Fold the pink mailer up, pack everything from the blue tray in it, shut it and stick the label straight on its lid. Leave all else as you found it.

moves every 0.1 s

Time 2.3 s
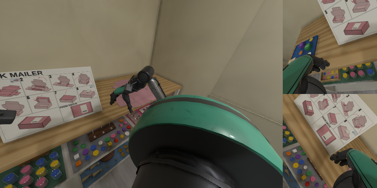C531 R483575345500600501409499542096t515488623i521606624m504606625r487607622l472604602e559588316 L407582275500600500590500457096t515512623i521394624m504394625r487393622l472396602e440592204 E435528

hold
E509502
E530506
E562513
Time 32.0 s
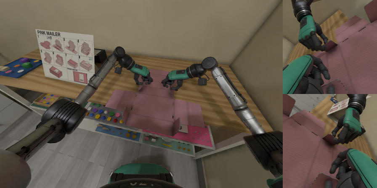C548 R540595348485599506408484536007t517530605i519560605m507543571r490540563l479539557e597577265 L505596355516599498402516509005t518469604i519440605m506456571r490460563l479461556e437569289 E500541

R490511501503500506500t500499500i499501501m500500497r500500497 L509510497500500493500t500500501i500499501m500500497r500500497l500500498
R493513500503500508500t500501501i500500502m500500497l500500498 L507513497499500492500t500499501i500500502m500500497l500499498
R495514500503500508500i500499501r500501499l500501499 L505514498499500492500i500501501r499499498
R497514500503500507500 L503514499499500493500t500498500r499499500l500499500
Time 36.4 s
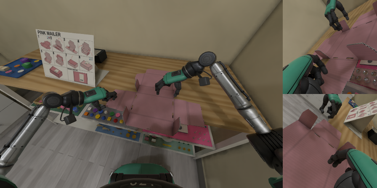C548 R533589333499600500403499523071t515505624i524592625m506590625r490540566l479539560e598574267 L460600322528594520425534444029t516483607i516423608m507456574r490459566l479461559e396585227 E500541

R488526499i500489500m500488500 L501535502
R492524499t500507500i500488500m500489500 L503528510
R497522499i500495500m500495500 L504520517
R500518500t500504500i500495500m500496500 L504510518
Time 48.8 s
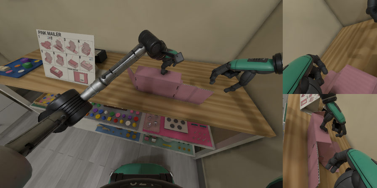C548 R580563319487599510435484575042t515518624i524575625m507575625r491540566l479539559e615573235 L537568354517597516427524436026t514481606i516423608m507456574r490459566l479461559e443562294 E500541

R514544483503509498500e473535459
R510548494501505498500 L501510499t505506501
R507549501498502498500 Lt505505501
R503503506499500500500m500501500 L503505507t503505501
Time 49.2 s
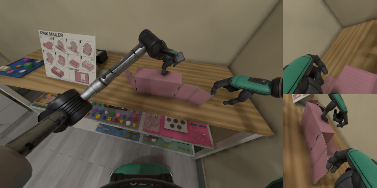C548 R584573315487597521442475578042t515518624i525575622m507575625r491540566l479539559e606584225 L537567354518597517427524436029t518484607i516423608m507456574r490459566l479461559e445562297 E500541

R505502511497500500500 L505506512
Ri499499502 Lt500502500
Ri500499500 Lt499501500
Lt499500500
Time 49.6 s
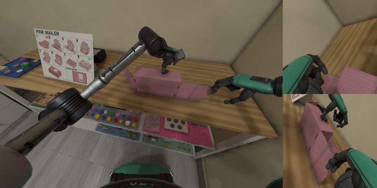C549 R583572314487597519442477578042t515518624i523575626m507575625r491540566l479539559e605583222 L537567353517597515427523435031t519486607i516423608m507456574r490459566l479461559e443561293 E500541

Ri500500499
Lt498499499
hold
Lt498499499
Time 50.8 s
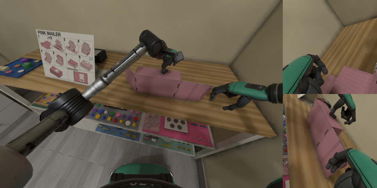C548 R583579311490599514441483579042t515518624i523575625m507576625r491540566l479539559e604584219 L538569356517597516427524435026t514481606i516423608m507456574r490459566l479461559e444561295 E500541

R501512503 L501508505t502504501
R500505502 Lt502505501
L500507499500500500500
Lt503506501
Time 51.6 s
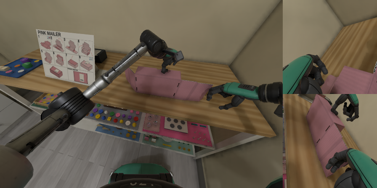C548 R584582316491599513441484579042t515518624i523575625m507576625r491540566l479539559e605583222 L538569358517597516427524436027t515481607i516423608m507456574r490459566l479461559e445561295 E500541

R508501527500495500500 L500513499t504508500
R508501526500494500500
R508502526500494500500m500499500
R506502527501494501500 Lt505510500
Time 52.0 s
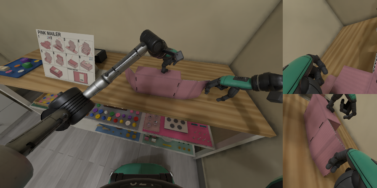C548 R588583327490599512434484574042t515518624i523575625m507575625r491540566l479539559e610578232 L538569358517597516427523436026t515481607i516423608m507456574r490459566l479461559e445561295 E500541

R503502528501494502500m499500500
R501502528500494502500 Lt506511500
R500502528500494501500
R497502529500493501500 Lt506512500
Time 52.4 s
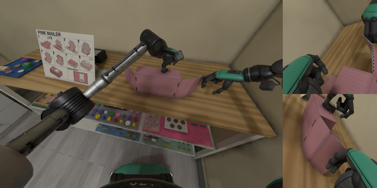C548 R589584339486598511428482567041t515518624i523575625m506574625r491540566l479539559e611575244 L538569358517597516427523436026t515481607i516423608m507456574r490459566l479461559e445561295 E500541

R494502529500492502500
R491502529500492502500 Lt507513500
R490503529500492501500 Lt506511499
R489503527500492501500m500501500
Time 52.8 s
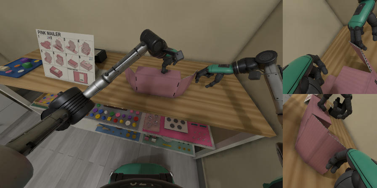C548 R585584351482598509421481558042t515518624i523575625m506575625r491540566l479539559e607572259 L538569358517597516427523436030t517485608i516423608m507456574r490459566l479461559e445561295 E500541

R487503525500492502500
R485503524500491502500
R483503524500490501500t500499500i500501500m500503499 Lt504508498
R476505526500488502500
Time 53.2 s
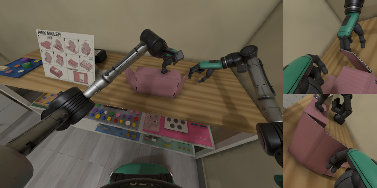C548 R579586361478597505414478546042t515518624i523576625m506575625r491540566l479539559e600567272 L538569358516597516427523436031t517485608i516423608m507456574r490459566l479461559e445560295 E500541

R466506528499485504500t500498500i500501500m501503500 Lt503507498
R459507523497486506500t500496500i500504500m501503500
R456507515494490506500t500498500m500501501 Lt503506497
R462507503491494506500t500495500i500508500m500504500
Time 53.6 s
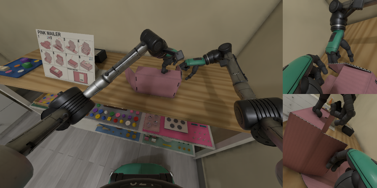C548 R562589370470595495409472530048t515515624i523578625m507579625r491540566l479539559e586559288 L538569358516597516427523436030t517485607i516423608m507456574r490459566l479461559e446560295 E500541

R471506494489496507500t500498500i501505500m500501500 Lt502506497
R478507488488498506500t500494500i501510500m500505500
R482507484487499504500t501499500i501507500m500501500
R486505483486500502500t501496500i501510500m500504500 Lt503506498
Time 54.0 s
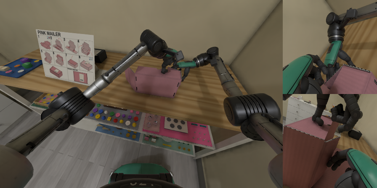C548 R551591364462590478410470531057t515511624i523583625m506583625r491540566l479539559e581560290 L538569358516597516427523436029t516484607i516423608m507456574r490459566l479461559e445561295 E500541

R489502482486499500500t500501500i501504500m500499500
R491500482486497496500t500501500
R492498482486494492500t500502500
R495498485487493491500t500504500i501495500m500496500 Lt503506498
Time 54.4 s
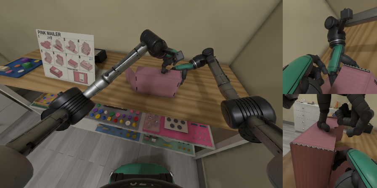C548 R547591356468585458407482533058t515512624i523587625m506582625r491540566l479539559e580562289 L538569358517597516427523436029t516484607i516423608m507456574r490459566l479461559e445561295 E500541

R498498489489493491500t500505500i501493500m500495500
R500498492491493492500i501500500m500495500 Lt503506498
R500499493492493493500t500504500m500495500
R500499494493494493500t500504500m500495500
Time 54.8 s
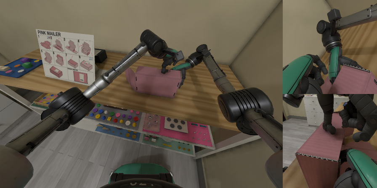C548 R547590351483580443403497525050t515516624i523585625m506576625r491540566l479539559e576557293 L538569358517597516427523436029t516484607i516423608m507456574r490459566l479461559e445561295 E500541

R501499495494494494500m500495500
R501500496494495495500t500504500m500499500e491482508
R501501497495496496500t500504500m500501500e494483507
R503501499497498499500
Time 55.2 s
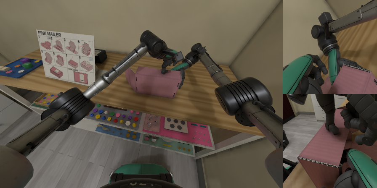C548 R548590349493576435402507518045t515521625i524586625m506575625r491540566l479539559e573551296 L538570358517597516427523436029t516483606i516423608m507456574r490459566l479461559e445561295 E500541

R504501499498500501500t500505500
R504501500499502502500t500509500
R504502500499502503500t500505499i499495500m500496499
R505502500500504505500m500495499r499500498l500500498
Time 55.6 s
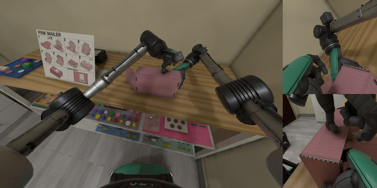C548 R549590348490574434402504519039t515528624i524586625m506578626r491540566l479539559e573550297 L538570358517597516427523436028t516483606i516423608m507456574r490459566l479461559e445561295 E500541

R505502500501506506500t500502499i499492501m500492499
R507502501501507507500i500494500r500500498 Lt503507499
R507502502502507508500t500503499r500501499
R505501502501505506500t500504499i500496499m500494498r500501499l501501499
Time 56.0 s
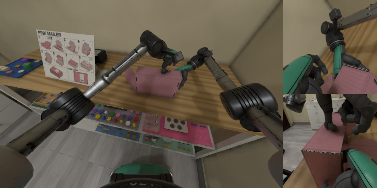C548 R550590349477574437404494528032t516530623i523580625m506574626r490540564l478539558e578555293 L538570358517597516427523436028t516483606i516423608m507456574r490459566l479461559e445561295 E500541

Rt500505499i500495500m500494499r500501499
R502501501500501501500t500505499i500495500m500493498r500500499l500501499
Rt500505499i500495500m500493498r500500498l500500499
Rt500505499i500494499m500492498l500500498
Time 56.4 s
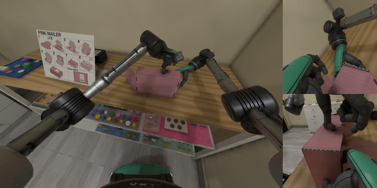C548 R550590349474574437405492530024t516535622i524577625m506571625r490541562l478540556e579556293 L538570358517597516427523436028t516483606i516423608m507456574r490459566l479461559e446561295 E500541

Rt501506498i499494499m500492498 Lt504508499
Rt501507498i499494499m500491498
Rt501508498i499495500
Rt501509498i500496500m500491498r500501499
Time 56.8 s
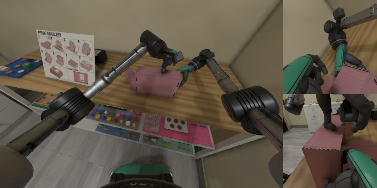C548 R551590349474574437405492530017t516538622i523572625m506568625r490541561l478540555e579556293 L538570358517597516427523436029t516483607i516423608m507456574r490459566l479461559e445561295 E500541

Rt501510496i500496499m499491497
Rt501512496i500495499m499490497
Rt501513495i500495499m499489496r500500499l500500499
Rt501514495
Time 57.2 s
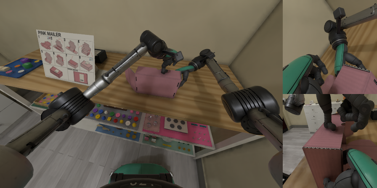C548 R551591349474574437405492530010t516540622i523567624m506564624r490542560l478540555e579556293 L538570358517597516427523436029t516483607i516423608m507456574r490459566l479461559e445561295 E500541

Rt501515494i500495499m500490497
Rt501516494i499495499
Rt502517493i499495499m500490497r500501499
Rt502519492i499495499m499490496l501501499
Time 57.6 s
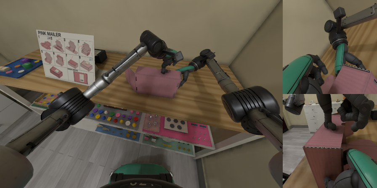C548 R551591348474574437405492530005t516542622i522562623m506561625r490542559l478540554e579556293 L538570358517597516427523436029t516484607i516423608m507456574r490459566l479461559e445561295 E500541

Rt502520491m499489495
Rt502521490i500495499m499488495
Rt502522490i500494499m500487495
Rt503524488i500493498
Rt503525488i499493498m499486494
Rt503526487i499492497m498485493
Rt503527486r499500499
Rt503528485i499491497m499484493l500500499 L496507498
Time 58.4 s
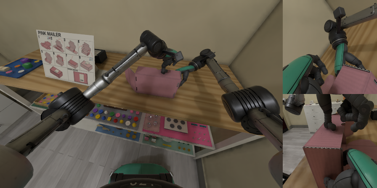C548 R551590349474574437405492530003t516542622i523561623m506561625r490542558l479541553e579556293 L538569358516597516427523436029t516483607i516423608m507456574r490459566l479461559e445561295 E500541

Rt504529484m499484492 L485492496
R498500502503500499500 L472479495
R499498502510499498500t504530483i499489496m499482491r500500499 L460474496
R500496502516497496500 L453478496t498498499
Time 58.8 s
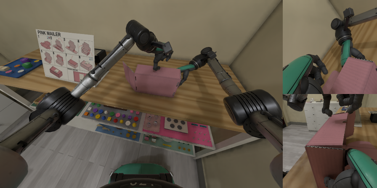C548 R551590349476580445404491528003t515543622i523561624m504561625r490542557l478541552e581558290 L525561356517597516427524435034t520488608i516423608m507456574r490459566l479461559e437560294 E500541

R500495502518496496500t504532481i499487495m501480490r500501499 L451481495t497496499
R499496503519497497500e517509487 L450484495500502500500t497496499
R498497503520497497500t504533481i498486495l500501499 L449489496501505501500t498497499
R498497502519497497500t503531482i498488495r500500499 L448495495503509502500
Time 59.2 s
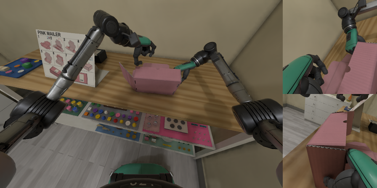C548 R550588351484594469402489519003t517543622i523561624m510561626r490543557l478542552e588562285 L503556354518597517424524439029t516484607i516423608m507456574r490459566l479461559e422561290 E500541

R499498501519496498500t501526487i498491497m495483492 L447503494505513502500
R499500501519496498500t502529484i498489496m495481490 L447508493505516502500
R500502501519497498500t503533481i498487495m496479489 L448510493506518503500
R501505502519497498500t504535478i498485494m497478488 L449511494506518503500
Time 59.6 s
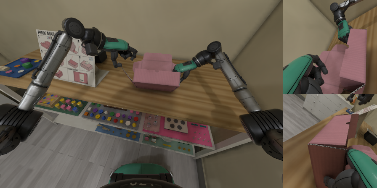C548 R550588353488599496401489511002t516544622i523562624m502560625r490543556l478542551e593566279 L480559352519596522412526461029t516483607i516423608m507456574r490459566l479461559e407563281 E500541

R502507503518497499500 L449512494506518503500
R502509503516496499500i498483494m503481490 L449512494506518503500
R502511504515496499500t500533479i498482493 L449511494506518503500
R503513505514497499500 L451515496505518503500
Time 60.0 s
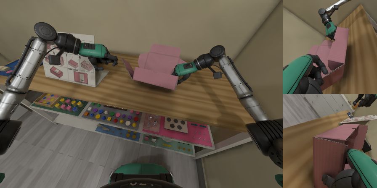C548 R551589355489597520401489502001t522545622i523564624m509559625r490543556l478542551e597570273 L458563350522594526404526488029t516483607i516423608m507456574r490459566l479461559e397564272 E500541

R503516506514497500500t496532480 L458525501505515503500
R504519507514496500500t499533479i498483493m495481489 L469535507504511502500t500501500i500499499
R505521508514496500500 L484544512501507501500
R505522509514497500500 L495543514i500499500
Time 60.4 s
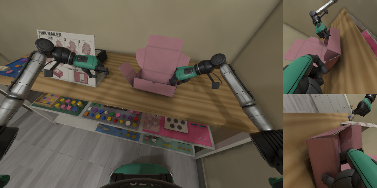C548 R552593358488590541401489494001t523545622i525564624m511559624r490543556l478542551e600574267 L447579353524593527403525503030t516484607i516422607m507456574r490459566l479461559e395567268 E500541

R505520509514497500500 L501526509
R504516508511498500500
R502508504501500497500 L500499499
R500508503491502493500
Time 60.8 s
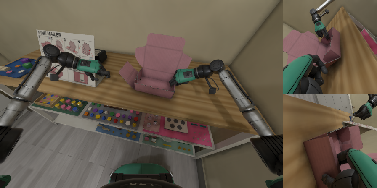C548 R553596361490586550401494491001t523545622i524564624m510559624r490543556l478542551e600576264 L447583354524593527403524503030t516484607i516422608m507456574r490459566l479461559e396568269 E500541

R499507504486504492500
R500507503487504493500
R501507502492502496500
R502508501496501498500i497483494m495481492
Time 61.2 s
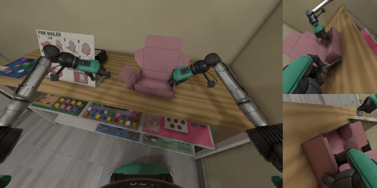C548 R552596361498592539400500495001t523545622i524564624m510559624r490543556l478542551e598572270 L447583353524593527403524503030t516484607i516422608m507456574r490459566l479461559e396568268 E500541

hold
hold
Ri497481493m503482490
Lt501503505i500496507m499500506
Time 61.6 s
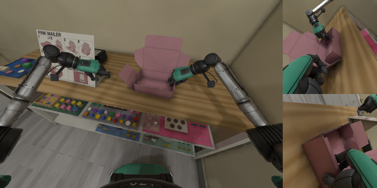C548 R553596361499592538400501495001t522546621i522565624m505558625r490543556l478542551e598572270 L447583353524593527403524503030t516484607i516422608m507456574r490459566l479461559e396568268 E500541

Lt502510513i502486515m498494525
Lt501519516i504478515m498470545
Rt497532480m496482491 Lt497524511i506481509m497445543
Lt498517504i506491503m498449526
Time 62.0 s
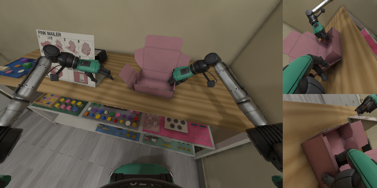C548 R553596361499592539400501495000t524546621i522564624m509558625r490543556l478542551e598572270 L447583353524593527403524503084t516506624i521398625m503418624r490459566l479461559e396568268 E500541

Lt499509500i504497501m503464506
Lt500503499i502497499m503485499
Lm503493499
hold
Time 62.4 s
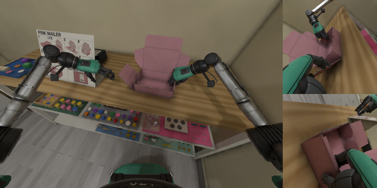C548 R553596361499592539400501495000t523546621i522564624m509558625r490543556l478542551e598572270 L447583353524593527403524503096t515511623i523395624m506394625r490459566l479461559e396568268 E500541

Li500499500
Rt496532480
hold
hold
hold
hold
hold
Rt495532480
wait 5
Rt494532480i499483493
hold
hold
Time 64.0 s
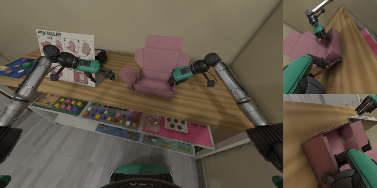C548 R553596361499592539400501495001t523546621i523564624m509558625r490543556l478542551e598572270 L447583353524593527403524503096t515512623i523394624m506394625r490459566l479461559e396568268 E500541

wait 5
Rt493531480m496483490
hold
Rm498482490
Rt495531481i498481493m503480488
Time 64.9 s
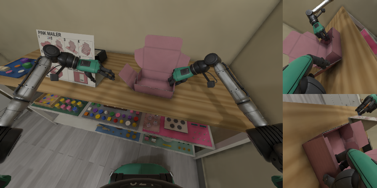C548 R553596360499592538400501495000t520546621i522565624m502558624r490543556l478542551e598572270 L447583354524593527403524503096t515512623i523394624m506394625r490459566l479461559e396568268 E500541

hold
Rm500480489
hold
hold
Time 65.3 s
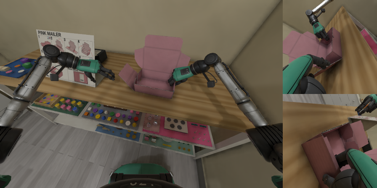C548 R553596361499592538400501495001t522546621i522564624m507559625r490543556l478542551e598572270 L447583353524593527403524503096t515512623i523394624m506394625r490459566l479461559e396568268 E500541

Rt493531480m498482490
hold
hold
Rt494530481m502479488
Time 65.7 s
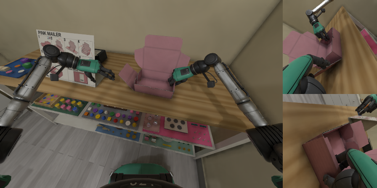C548 R553596360499592538400501495000t520546621i521565624m501558624r490543556l478542551e598572270 L447583354524593527403524503096t515512623i523394624m506394625r490459566l479461559e396568268 E500541

Rm503478487
hold
Rm500480489
Rm499481490
hold
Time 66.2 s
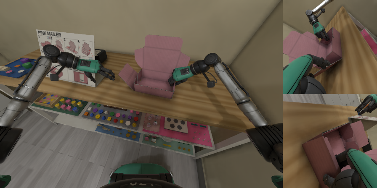C548 R553596361499592538400501495001t520546621i522564624m506559625r490543556l478542551e598572270 L447583353524593527403524503096t515512623i523394624m506394625r490459566l479461559e396568268 E500541

Rm500480489
hold
Rt493530481m499481490
hold
Rm500480488
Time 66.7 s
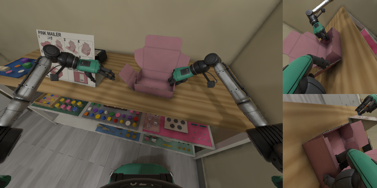C548 R553596360499592538400501495000t519546621i521565624m501558625r490543556l478542551e598572270 L447583353524593527403524503096t515512623i523394624m506394625r490459566l479461559e396568268 E500541

Rm504477486
hold
Rt493530481m499481489
R501505500
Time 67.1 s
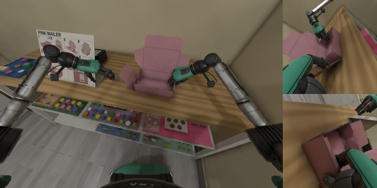C548 R553596361499592538400501495001t520546621i522564624m507559625r490543556l478542551e598572270 L447583353524593527403524503096t515512623i523394624m506394625r490459566l479461559e396568268 E500541

R501503500
R501501500498499500500m498482490
R501500500499495500500
R501501500499490500500m496483491
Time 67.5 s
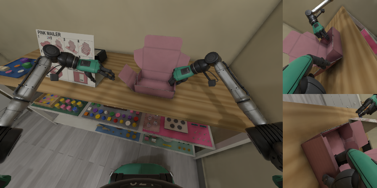C548 R553596360497592538400501490001t521545622i523564624m510559625r490543556l478542551e597572271 L447583353524593527403524503096t515512623i523394624m506394625r490459566l479461559e396568268 E500541

R500501500499488500500m495485493
R500501500499489500500t490528483i498483493m497484492r500501499
R500500501499491500500t492530481i499481492m499480489
R500500501499493500500t492526485i500483494m499482491
